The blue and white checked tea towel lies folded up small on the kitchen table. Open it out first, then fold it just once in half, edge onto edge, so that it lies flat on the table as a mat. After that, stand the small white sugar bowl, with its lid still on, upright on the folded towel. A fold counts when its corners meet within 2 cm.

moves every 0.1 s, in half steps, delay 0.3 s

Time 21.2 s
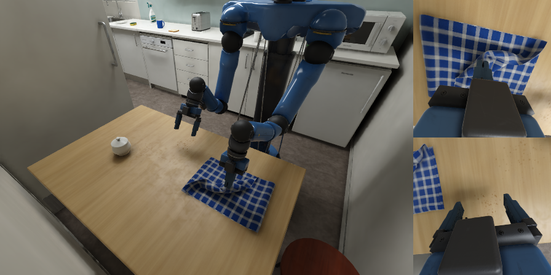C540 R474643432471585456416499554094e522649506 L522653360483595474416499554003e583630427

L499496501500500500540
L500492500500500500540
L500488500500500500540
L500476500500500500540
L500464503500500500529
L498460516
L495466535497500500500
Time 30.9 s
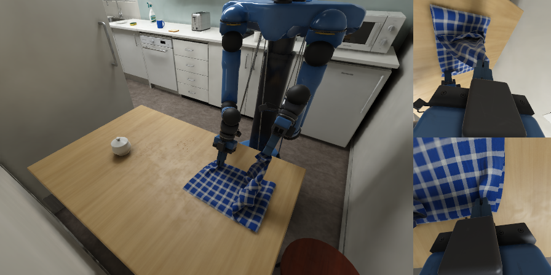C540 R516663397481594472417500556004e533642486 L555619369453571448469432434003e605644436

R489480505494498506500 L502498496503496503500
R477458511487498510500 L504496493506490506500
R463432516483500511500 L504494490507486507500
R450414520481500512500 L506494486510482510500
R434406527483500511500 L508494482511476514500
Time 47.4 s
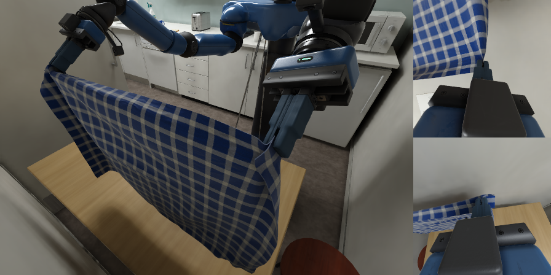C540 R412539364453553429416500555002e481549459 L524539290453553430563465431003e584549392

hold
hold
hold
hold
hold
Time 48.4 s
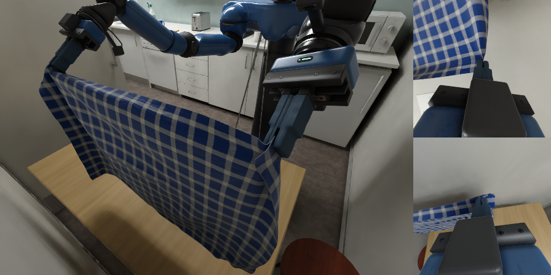C540 R412539364453553429416500555002e481549459 L524539290453553430563465431003e584549392

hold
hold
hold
R512520522509500495500 L518518519506498494500
R527538543516500490500 L533536540514498489500
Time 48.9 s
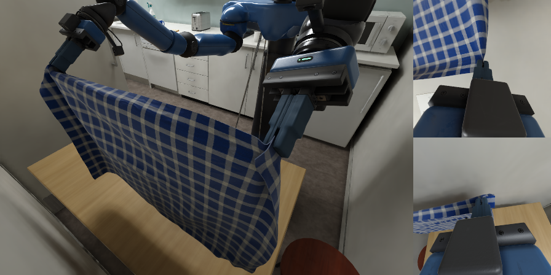C540 R412539364453553429416500555002e481549459 L524539290453553430563465431003e584549392

R534552556514502492500 L541550552514498489500
R538558563513502493500 L547554561512498492500
R544566569509502495500 L549564566509498495500
R550574576506502497500 L555574572
R553584582 L556582576503500497500
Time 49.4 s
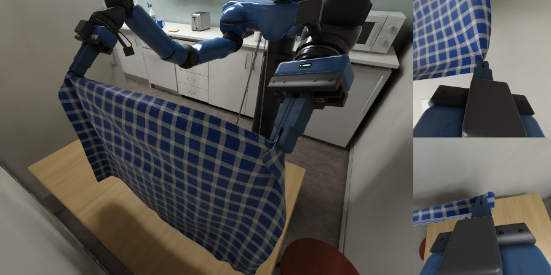C540 R418547373457561434416500555002e481561458 L530547299456561434561467428003e584561391

R553592585504502499500 L557592578503500497500
R553602585506504497500 L557600578504498496500
R554608583507504499500 L555608578506498494500
R553612582507504499500 L555610575506498494500
R553612582507504499500 L555610575506500494500
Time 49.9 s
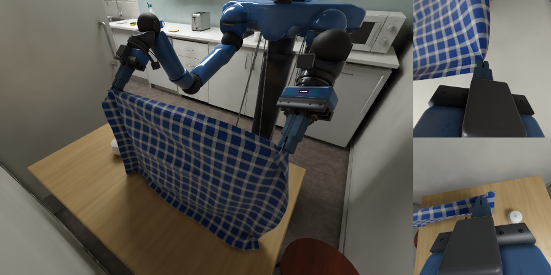C540 R431568394457564436417499555002e483594463 L543568319457564436561468427003e588594395

R552610583509504497500 L555608575506500494500
R552610583509504497500 L555608575506498494500
R553610585507504499500 L555610575507498496500
R553610585506504500500 L556608576510498493500
R553608585506504497500 L556606579513498490500
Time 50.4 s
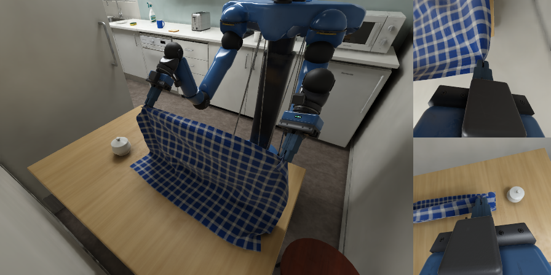C540 R446596415457568441418497557002e494624478 L556597340459568439559469426003e597623410

R554606586509502495500 L557606581514500489500
R556606588513500490500 L559606582514500489500
R556604588517498486500 L560604584513498490500
R556602588519498485500 L561602585510498490500
R554598586517498483500 L559596582513498490500
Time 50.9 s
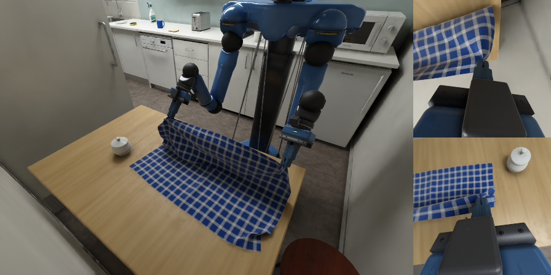C540 R460625437458573446418496558002e513646502 L570625360464576447557474423003e610643432

R552590581516500485500 L555588578516498488500
R546576572516500488500 L549574569514500489500
R539560565516500490500 L545560562514500489500
R533542555516500490500 L538542552514500489500
R527526543516502490500 L530528540514500489500
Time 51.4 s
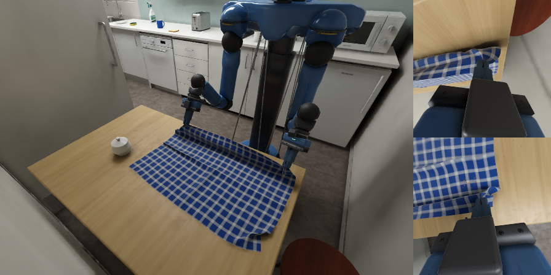C540 R473648457470584455417500555002e532654525 L583649380470584455556478420003e623653461

R516514526 L518514524509498492500
L508504509
hold
hold
R504500502503500500540 L501500504501500499540
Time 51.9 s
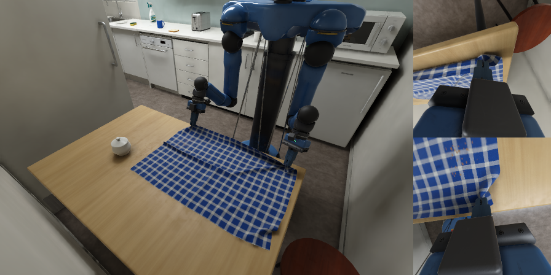C540 R481659469477591465416500555002e540654533 L591659392476591466554483418003e627654472

R508500500503500500540 L497500506501500499540
R508498500500500500540 L498498507500500497540
R506496503497500500540 L501496507499500499537
R503490503485492490532 L501488504497500503500
R497480500472486482500 L502478496494500506500
R486464491471488489500 L496466484493504513500
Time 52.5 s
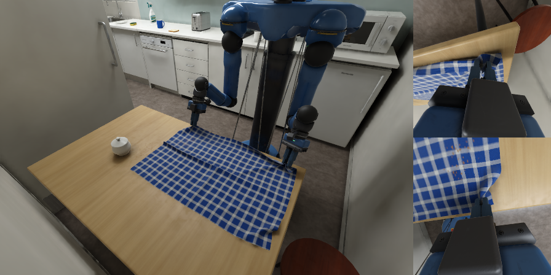C540 R482658469478591466416500555012e540654533 L591659393477591466554483418021e627654472

R478456480477492499500 L489456471491510517500
R466460458486496505500 L477460453483528502500
R452468438493500507500 L463470435473548487500
R441474424498504507500 L451474422470562474500
R436478415504504504500 L447476415470570465500
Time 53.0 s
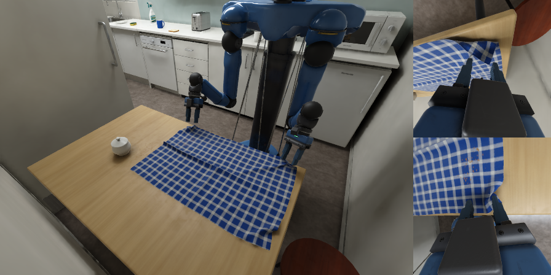C540 R480652468488585448413516546044e538654531 L590653391470588462554483417044e626654469

R434484411510504499500 L447484412471572461500
R433490412514504498500 L447490412471574461500
R433494412511504500500 L446494414477574458500
R434498413508504503500 L446498414481574457500
R434500413506502503500 L447500412480576458500
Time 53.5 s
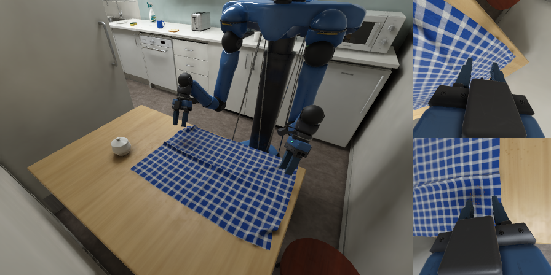C540 R464645446484584447413513547044e518650514 L577645369467585459492454411044e618650447

R433500412506502503500 L447500412475576463500
R433500412506504506500 L447500412475576465500
R434500413506504506500 L447500412475576465500
R434506413506502503500 L447506412477576464500
R434516413506502503500 L446516414477576464500
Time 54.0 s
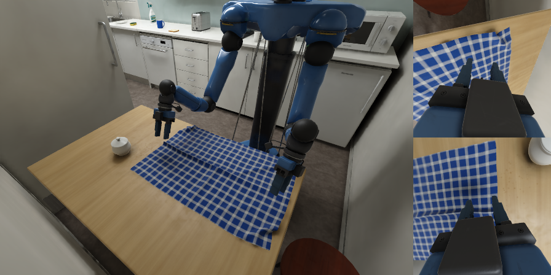C540 R445644422482588455414508550044e501639494 L562644344472589463423456454044e606639425

R440530419504504504500 L450530421478572468500
R445542428504502504500 L457542428481564471500
R455546444504502504500 L468546443485550476500
R466542458 L476540457489538483500
R482526478 L486526477493522493500
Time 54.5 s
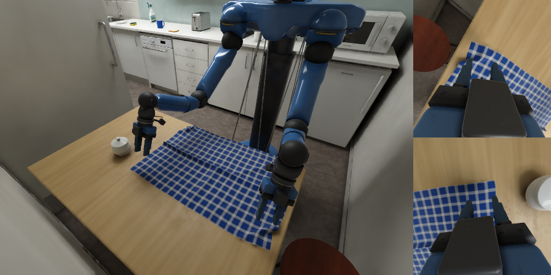C540 R428647398479590461415503553044e490621477 L547648321475590463405484526044e596622409

hold
hold
hold
hold
hold
